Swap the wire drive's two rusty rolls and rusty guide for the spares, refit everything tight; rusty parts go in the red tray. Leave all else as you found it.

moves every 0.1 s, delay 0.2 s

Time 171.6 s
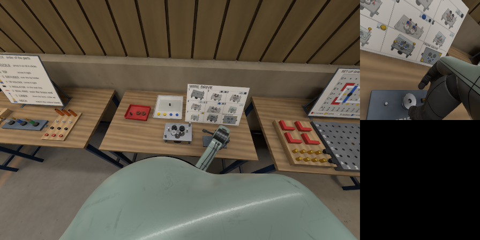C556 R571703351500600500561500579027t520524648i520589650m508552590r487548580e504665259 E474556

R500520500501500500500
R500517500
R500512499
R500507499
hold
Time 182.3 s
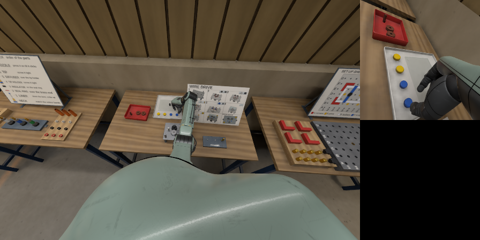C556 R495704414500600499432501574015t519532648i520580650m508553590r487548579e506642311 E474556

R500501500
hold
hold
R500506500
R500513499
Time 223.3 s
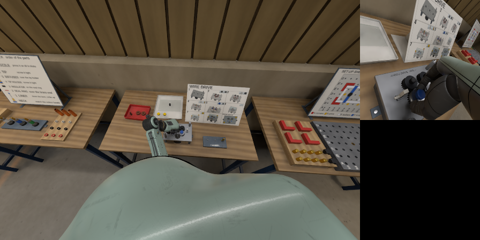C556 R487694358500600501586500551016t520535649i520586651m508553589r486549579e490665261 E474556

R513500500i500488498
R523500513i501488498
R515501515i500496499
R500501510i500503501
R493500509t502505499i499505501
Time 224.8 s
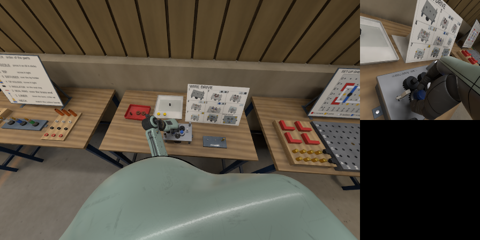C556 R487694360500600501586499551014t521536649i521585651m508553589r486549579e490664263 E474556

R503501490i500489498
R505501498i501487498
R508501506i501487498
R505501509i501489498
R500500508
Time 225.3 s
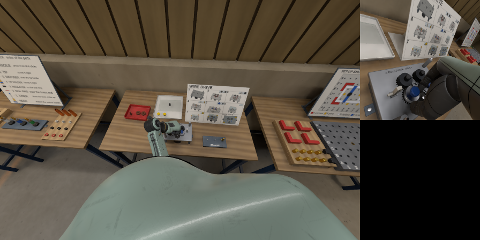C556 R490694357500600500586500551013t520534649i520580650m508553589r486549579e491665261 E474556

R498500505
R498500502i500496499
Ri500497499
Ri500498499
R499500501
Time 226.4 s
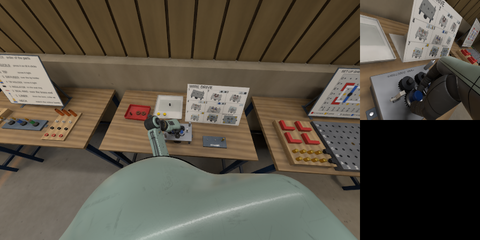C556 R488694360500600500586500551014t520534649i520581650m508553589r486549579e490664263 E474556

R501501488i501489498
R503500488i501487498
R514500499i501486497
R523501512i501486497
R514501514i500495499
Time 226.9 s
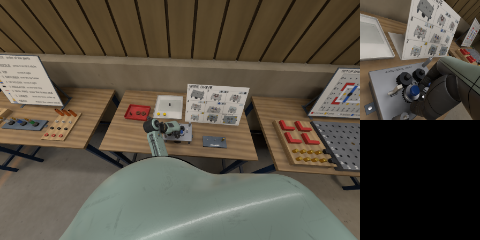C556 R489694356500600500586500551014t520534649i520581651m508553589r486549579e491665260 E474556

R500500510i499504501
R494500509i499507501
R493500511t505506499i499506501
R495500513t508507499
R495500513t511509499
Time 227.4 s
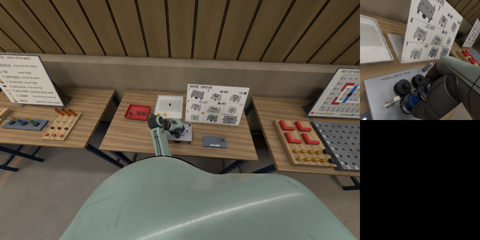C556 R493694362500600499586500551017t513529649i521577649m508553589r486549579e491664264 E474556

R485500502t510512498
R476500489t506512498
R485499485t500502500
R501500489t497497501
R511502494t496496501
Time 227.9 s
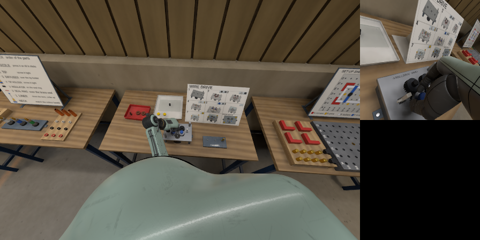C556 R485694361500600500586500551009t524538648i520580650m508553589r486549579e489664265 E474556

R514502496i499496499
R512501496i499495499
R506500498500498500500t499499500
R502500501500483500500
R500500501500468500500
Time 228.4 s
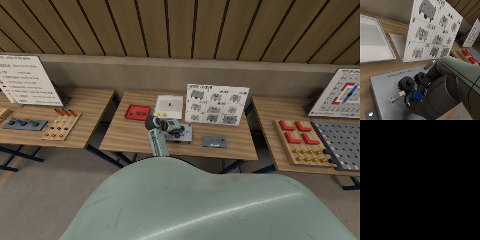C556 R489694360500600500586500552012t520534649i520579650m508553589r486549579e490665263 E474556

R501500500500463500500
R501499499501464500500i499500500
R500499500501466500500i500501500
R500500500501467500500
R500500501501468501500
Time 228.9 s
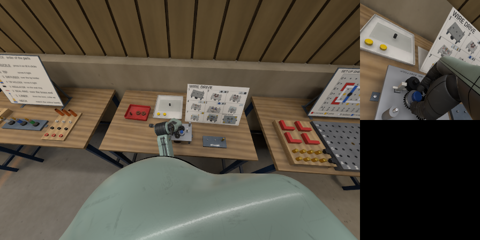C556 R490694360500600499543500590012t519534649i520578650m508553589r486549579e494666252 E474556

R501500500501478501500
R501499500
hold
R500500500500500500500
hold
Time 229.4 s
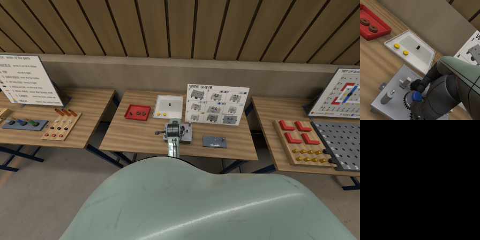C556 R490694360500600500506500600013t519534649i521578650m508553589r486549579e495666248 E474556

Rt500501500
Rt500504500i500497500
Rt500505500
Rt500505500i500496500
Rt500502499i500498499
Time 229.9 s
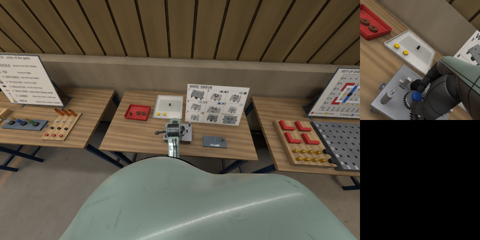C556 R490694360500600500506500600010t520536649i521577650m508553589r486549579e495666248 E474556

Rt502518494i503483494m500500498r500500498
Rt504533487i506469487m500500496r500500496
Rt505540482i507462482
Rm500500496r500500497
R499499500500507500500m500500496r500500497
R499500500500516500500m500500496r500500497
R499500500500521500500m500500496r500501497
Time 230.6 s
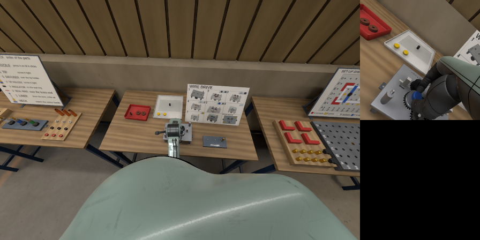C556 R490694360500600500506500600005t520539648i521574649m508553585r486549575e496666248 E474556

R500499500500523500500m500500496r500501497
R500500500500523500500
R501500500499522500500t511538482m500500497r500501497
R501499499499522500500
R501499499499523499500t514539483m500501498r500501498
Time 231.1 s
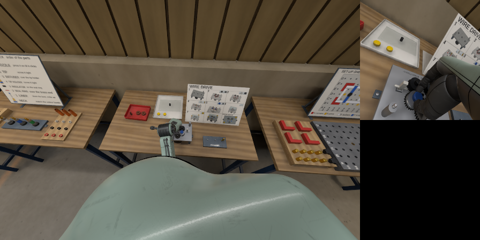C556 R490694360500600501543499590004t514540647i523574649m508553578r486550571e495666250 E474556

R501499499499523499500
R501499499500523500500t515539482r500501499
R501499499500516500500
R501499499499507500500
Rt518539482i505465483
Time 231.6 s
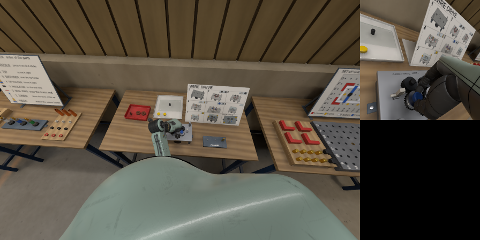C556 R490694360500600501576500565005t513540647i523574649m508554576r486551568e493665258 E474556

hold
hold
Rt518540481i507466484
Rt515536485i506469486
R499499500500501500500t507517495i502485495
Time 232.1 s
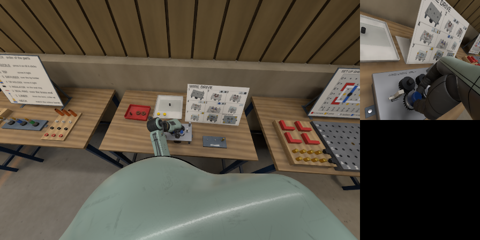C556 R490694360500600500580500560005t514539648i521573649m508554576r486552567e492665260 E474556

Rt499500500i500499500
R499499500500502500500t500499500i500501500
hold
R499499500500502500500t501500500
R500499500500502500500t501499500i500500499
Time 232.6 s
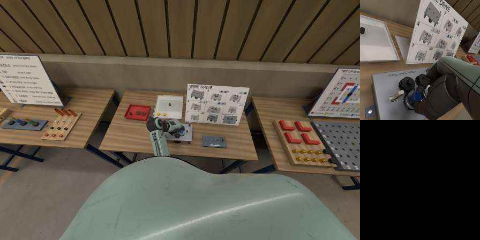C556 R490694360500600500581500559009t513537648i521576649m508554576r486552567e492665260 E474556

Rt501496499i499503499
Rt501496499
hold
Rt503497501i500501501m500499506r500498505
Ri500501501m500499507r500499506
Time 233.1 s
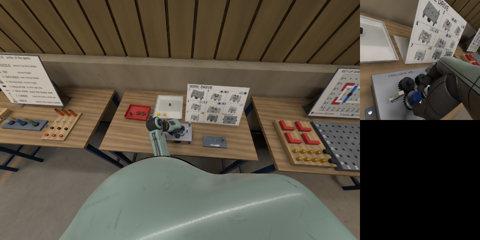C556 R490694360500600500582500557014t514534647i520579649m508554576r486552567e491665261 E474556

Rt504499501i500500501m500499505r500499506
R500496500t503503501i500500501m500500509r500498508
R500489500t502504500i500497500
R504482499500499500500t501505500i500495500
R513476499500496500500i500496499
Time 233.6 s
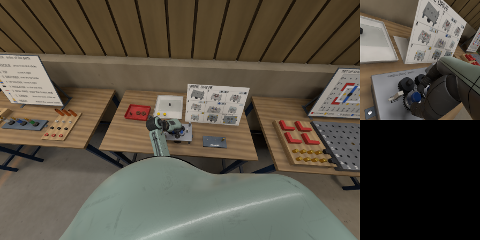C556 R490693360500600500582500557014t519533649i520581650m508552586r486549577e491665261 E474556

R526478497499492500500t501515496i502485496m500500498r500500498
R540485496499489500500t500501500i500499500m500500501r501500500
R548492495500488500500t501506499i501494499m500500499r500500499
R550496495501488500500t501514495i502486495m500500497r500501497
R549499495501488499500t499496501i499504501m500500501r500500501
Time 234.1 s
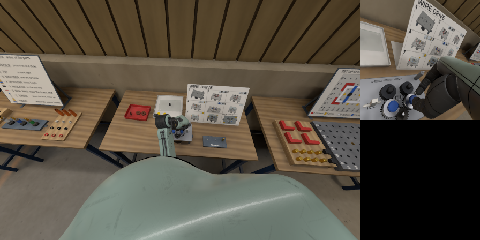C556 R504683359499600500573501568001t520542647i521571649m508553589r487548579e494665260 E474556

R548500495500488499500m500500502
R548502495500488499500t499489503
R548503496501488499500
R549504496501488499500
R550505495500488500500
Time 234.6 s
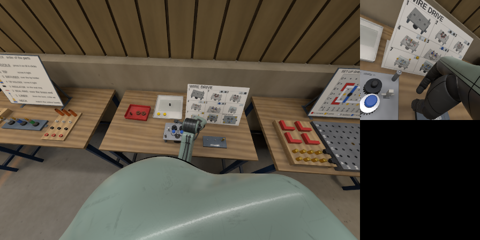C556 R531682356500600500555501583007t519538648i521575650m508553590r487548579e498666255 E474556

R550506495500487500500
R550508495500487499500
R550509495500488499500
R550510495501488499500
R548512495501487499500
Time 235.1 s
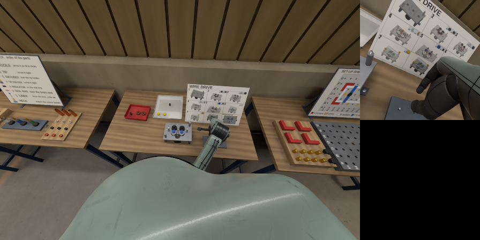C556 R558686353499600500533501594008t519537649i521575650m508553590r487548580e505665260 E474556

R545515495500488499500
R539517496500490499500
R526516498500492500500
R514513499500495500500
R505507499500498499500
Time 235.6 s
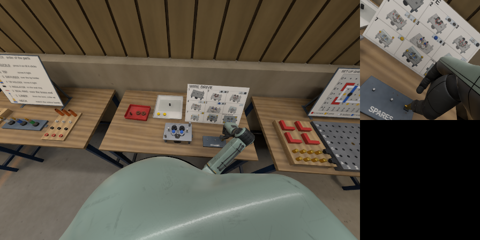C556 R582694351499600500511500599008t519537649i521575650m508553590r487548580e519661267 E474556

hold
R499500500
hold
hold
R500507500
R501515500
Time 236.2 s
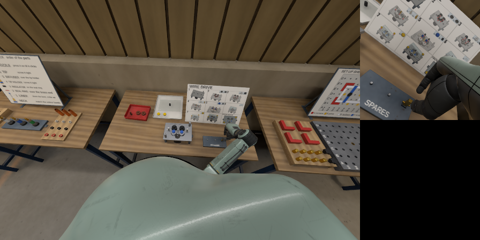C556 R585697350500600500508500600008t519537649i521575650m508553590r487548580e522660268 E474556

R501520500500499500500
R501520500
R500517500
R499512500
R499506500
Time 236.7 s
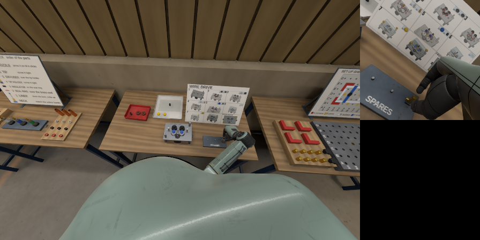C556 R585706350500600500507500600008t519537649i521575650m508553590r487548580e521661267 E474556

hold
R500500500
hold
Rt500502500i500499500
Rt500505500i500496500
hold
